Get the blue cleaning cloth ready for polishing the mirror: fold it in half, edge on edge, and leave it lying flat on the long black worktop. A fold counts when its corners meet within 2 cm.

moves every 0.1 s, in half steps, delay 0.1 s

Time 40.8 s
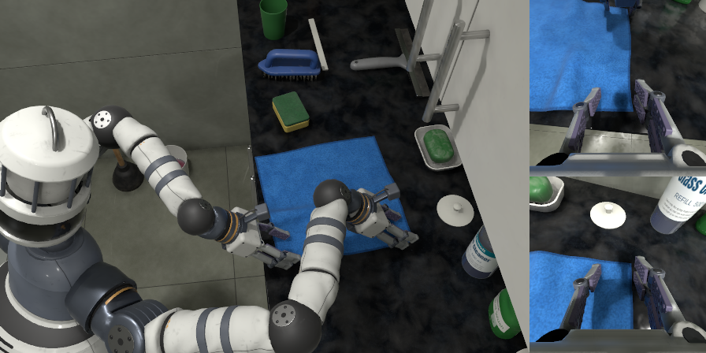C558 R568763382568572508524488404054e508713313 L506763371571570505519487403055e420718419

R502504499497500499500 L500504500
R500506500
R500508500498500501491 L500504500498500501491
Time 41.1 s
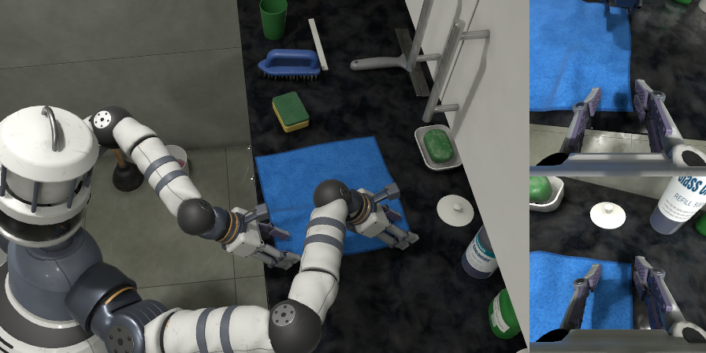C558 R568763382569572508524488404054e508713313 L506763371572570505519487403055e420718419

R501508502496500502500 L499504503496500502500
R499508503494500501482 L500504504494500501482
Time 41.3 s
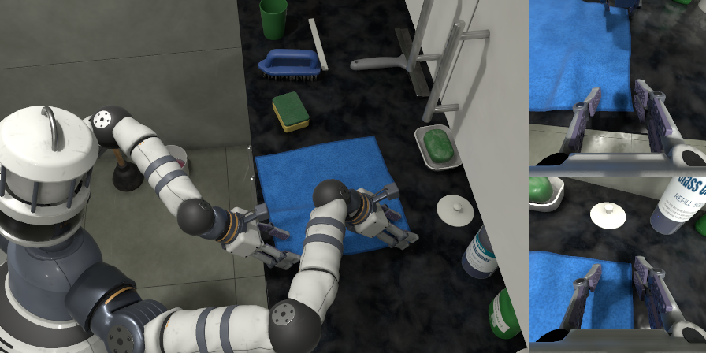C558 R568763382569572508524488404054e508713313 L506763371572570504519487403055e420718419

R498508505493500499500 L500504509494500501500
R498508510493500499490 L500506509491500500490
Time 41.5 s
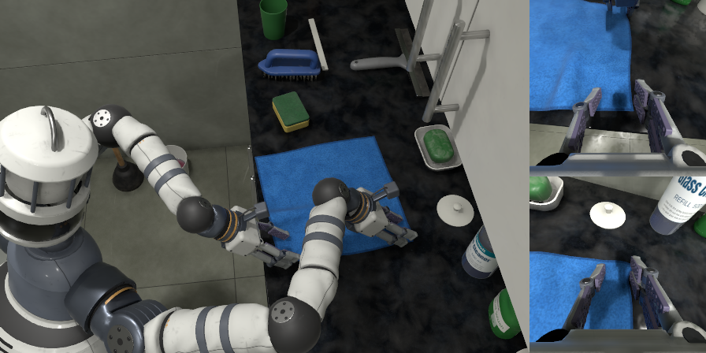C558 R568763382569572506524486404038e508712314 L506763372572570503518485403054e420719420

R499508513491500500490 L500506509489500500490
R499508513491500500490 L500504509488500499490
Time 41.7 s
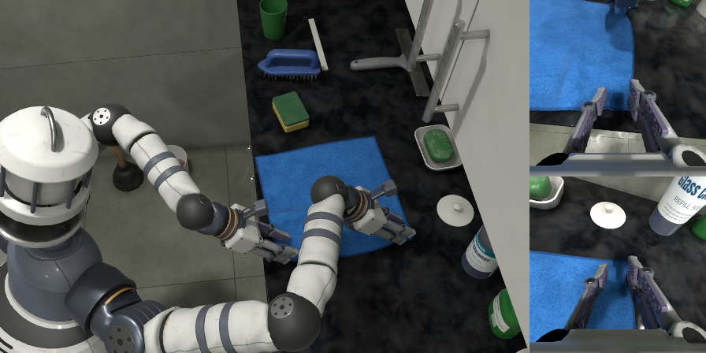C558 R567763383570571503523481404028e508711317 L506763373572569501518482403039e419720422

R499508512491498500500 L500506511488498499490
R499506512488498499490 L500506511487500499490
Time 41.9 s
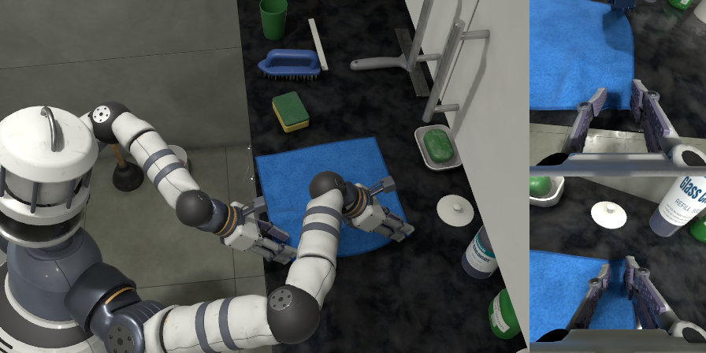C558 R567763383571571501523479405023e508711318 L506763373573569499518479404043e418720423

R499506512487498499500 L500504511485500500490
R499508513486500498492 L500504509482500499490
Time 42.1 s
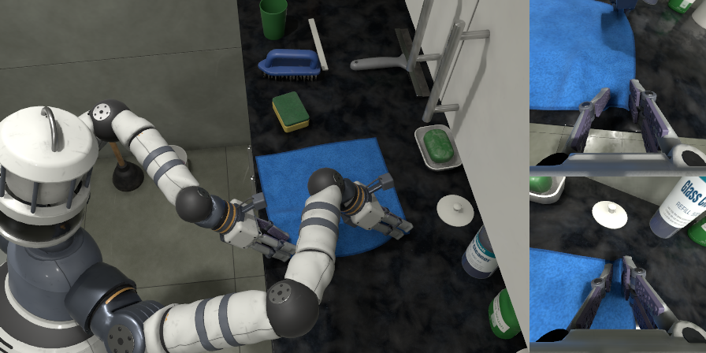C558 R567763384571570498523474406015e507710321 L505763374573568496518475405029e418721425

R498508516481500495493 L499504513479500496490
R497508519479498496500 L498506514477500497490
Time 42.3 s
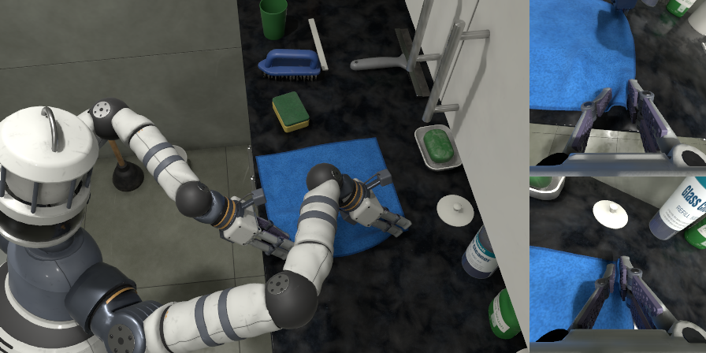C558 R567763384572569494522468408007e507710324 L505763375574567492518469407033e417723428

R496510517486498498500 L499506512484500498490
R500508509 L501506506493500499490
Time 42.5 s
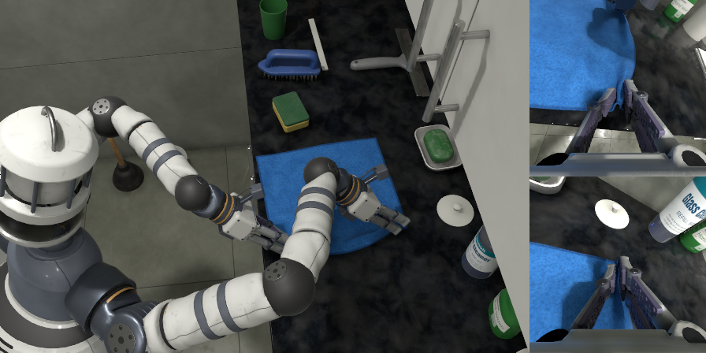C558 R566763386573567489522461411006e506709329 L505763376574565487518462409020e415725432

R500508504500500500495 L503506501498500501490
L501506502500500500490
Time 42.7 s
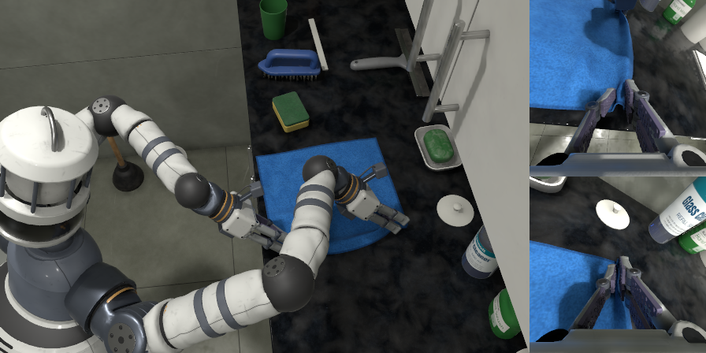C558 R566763386574566488522460411004e506709330 L505763377575565486517460410023e414726433

L503504501500500500490
L502506504501500502491
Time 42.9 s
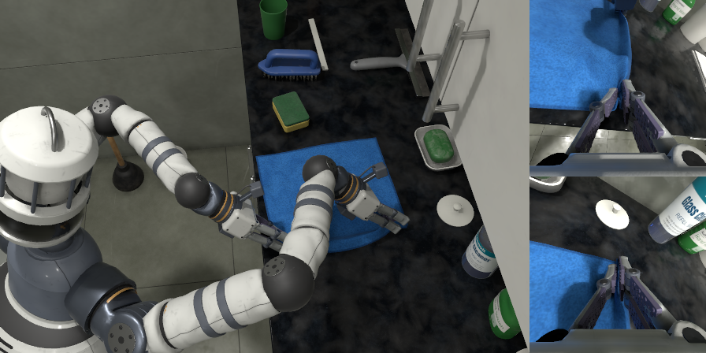C558 R566763386574566488521459411004e506709330 L505763377575564486517460410014e414726433

L501504502501500502492
L501504502501500502492
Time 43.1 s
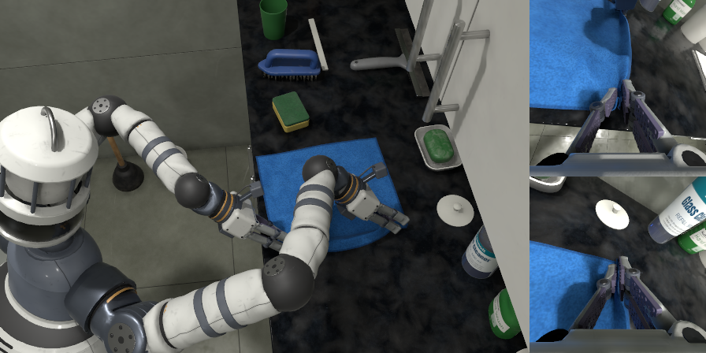C558 R566763386574566487521459411004e506709331 L505764377575565486517460410015e414726433

hold
hold
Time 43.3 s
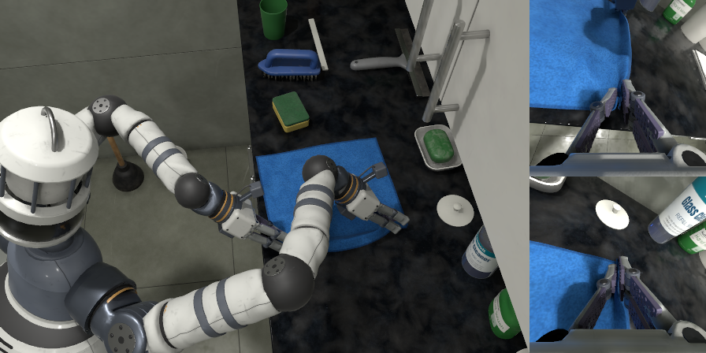C558 R566763386574566487521459411004e506709331 L505763377575565486517460410013e414726433

L502506504501498502495
hold
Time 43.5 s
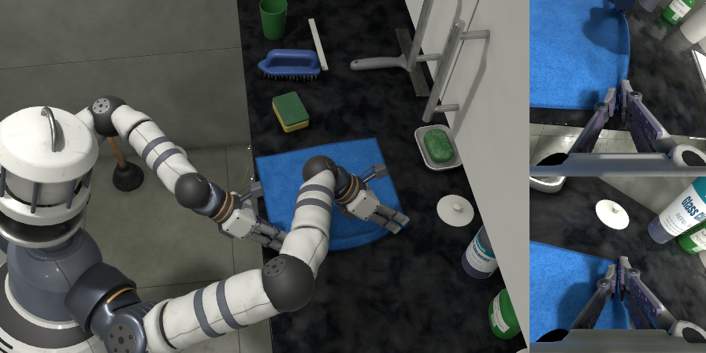C558 R566763386574566488521459411004e506709331 L505763376575565485517460410008e414726433

hold
R500488509501496502500 L501486508
